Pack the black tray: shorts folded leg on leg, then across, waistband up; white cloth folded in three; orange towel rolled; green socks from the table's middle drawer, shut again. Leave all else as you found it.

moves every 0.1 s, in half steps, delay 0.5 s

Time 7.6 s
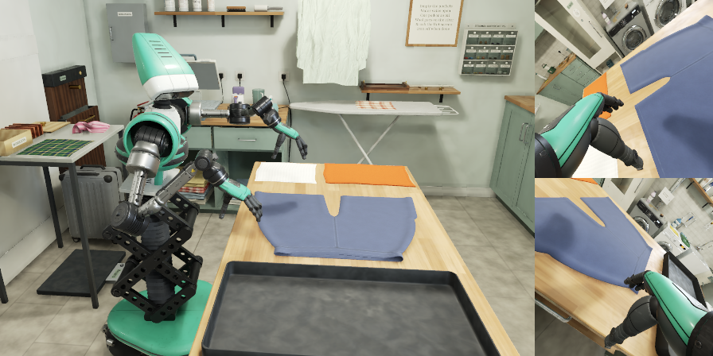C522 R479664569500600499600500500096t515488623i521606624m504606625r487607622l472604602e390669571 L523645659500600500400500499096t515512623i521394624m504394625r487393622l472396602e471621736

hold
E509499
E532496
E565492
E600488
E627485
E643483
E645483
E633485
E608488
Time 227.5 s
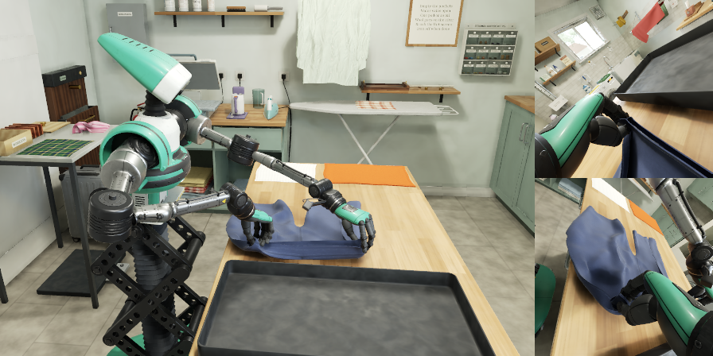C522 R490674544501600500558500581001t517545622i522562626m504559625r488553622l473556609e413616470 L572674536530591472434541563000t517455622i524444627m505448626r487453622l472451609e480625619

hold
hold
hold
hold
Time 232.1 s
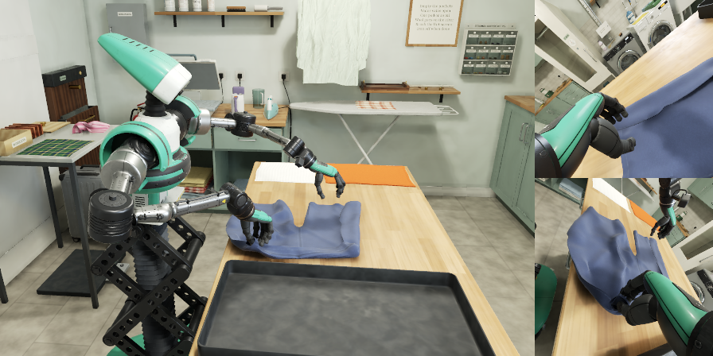C522 R489674544500600500558500581000t517545622i522561626m504559625r488553622l473556609e414616469 L559668619517598498402517509040t515481624i521426625m504426625r488425622l473424609e477622692

R502500530 B500485500
R502498532 B500484500
R502498530 B500484500
R502498532 B500484500
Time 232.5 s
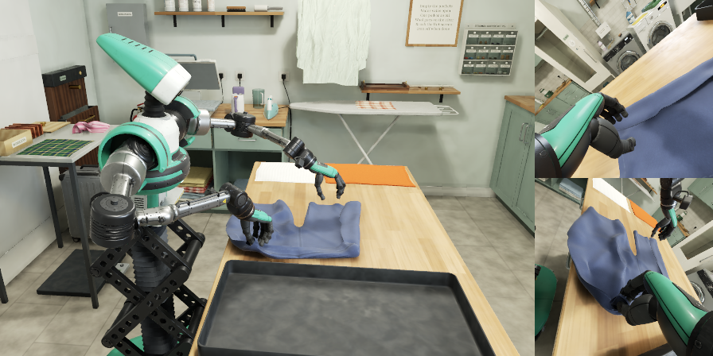C522 R489674544500600500558500581000t517545622i522561626m504559625r488553622l473556609e416619467 L558668615517598498402517509040t515481624i521426625m504426625r488425622l473424609e476622689

R502500532 B500484500
R502500532 B500485500
R502500528 B500486500
R502498524 B500488500
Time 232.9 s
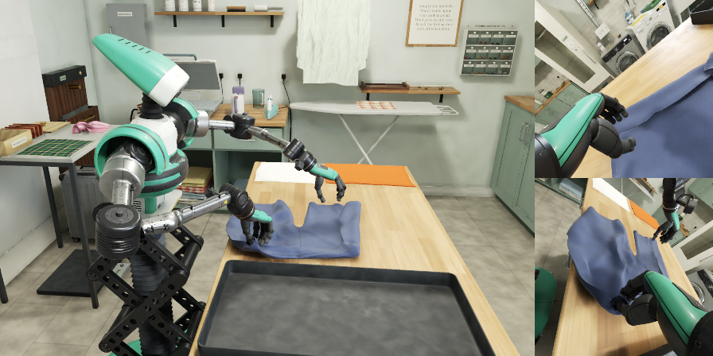C522 R489674544500600500558500581000t517545622i522561626m504559625r488553622l473556609e420623462 L558668609517598498402517509040t515481624i521426625m504426625r488425622l473424609e476622683

R500498518e516504506 B500490500
R500498514 B500493500
R500500510 B500495500
hold
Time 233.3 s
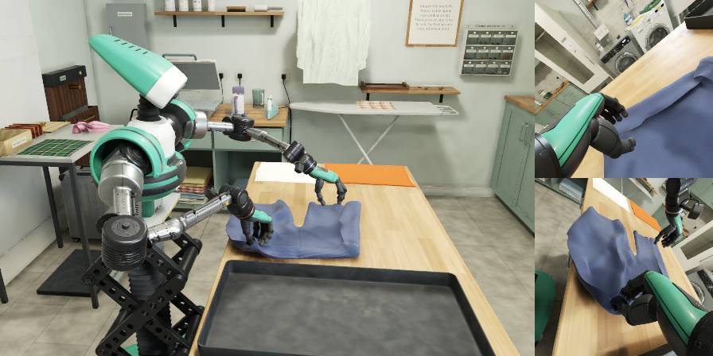C522 R489674544500600500558500581000t517545622i522561626m504559625r488553622l473556609e424628458 L557668603517598498402517509040t515481624i521426625m504426625r488425622l473424609e475622676

hold
hold
L502500492500504498500t500503500i500497500m500497500r500497500l500496500
R500500498500498500500 L506500482498508496500t500509500i500491500m500491500r500491500l500491500
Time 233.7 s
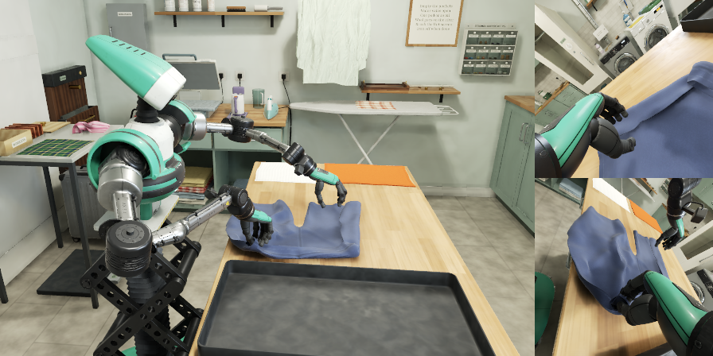C522 R489674544500600500558500581000t517545622i522561626m504559625r488553622l473556609e426629456 L557668600517598498402517509040t515481624i521426625m504426625r488425622l473424609e475622673

L508500470498514492500t500514500i500486500m500486500r500486500l500489500
R498500496500496500500 L508498462496518490500t500517500i500483500m500483500r500484500l500488498
R498500496 L508500458496520490500t500518500i500483500m500483500r500483500l500488496
R498502496500496500500 L508500460496520490500t501515500i499486500m500483500r500484500l500487494
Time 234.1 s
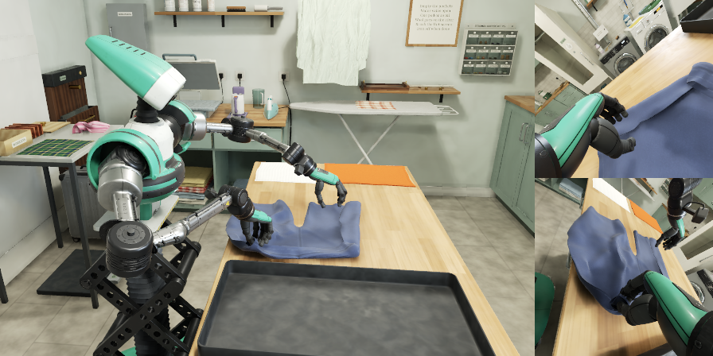C522 R489674544500600500558500581000t517545622i522561626m504559625r488553622l473556609e426629456 L557668599518598498402518510041t515481624i521425625m504425625r488425622l473423610e475622673

R498502494500496500500 L506500460496520490500t500512499m500488500r500490500l500489495
R496502494 L504500460496520490500i500494499r500493499
R496502492500498500500 L504500460496520490500t500503499l499494497
R496504492500496500500 L504500462496518490500
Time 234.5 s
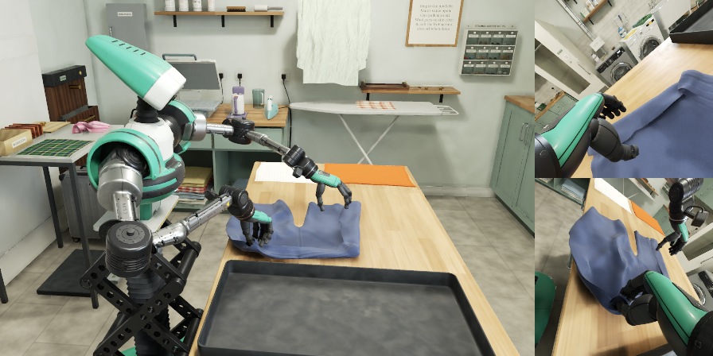C522 R489674543500600500556500583000t517545622i522561626m504559625r488553622l473556609e426629456 L559668592523597494405524521079t515500624i521406625m504406625r488406622l473409609e476623671

R498504492 L502500460496518490500r500499500
R498504492500496500500 L500500460496520490500e506502488
R498504492500496500500 L498502460496520490500e506500490
R498504492500496500500 L496502462496520490500
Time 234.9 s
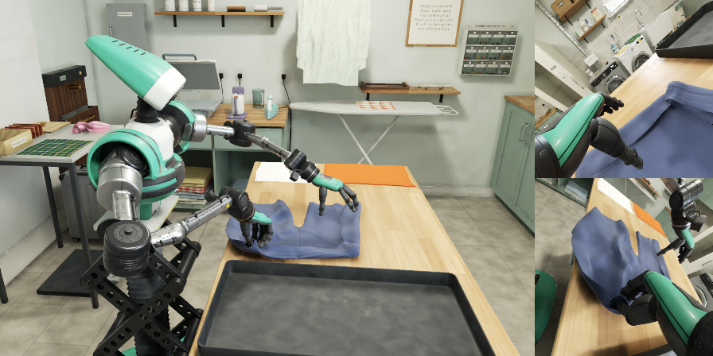C522 R489675542500600500555500584000t517545622i522561626m504559625r488553622l473556609e425628455 L560668585528595488410530531096t515511623i521396625m504394625r487394622l473399604e477624669

R496504492500496500500 L496502460496518490500
R496504490500494500500 L496504462496516492500
R496506490498492500500 L494510460496514492500
R496506488500492500500 L490518460496512494500
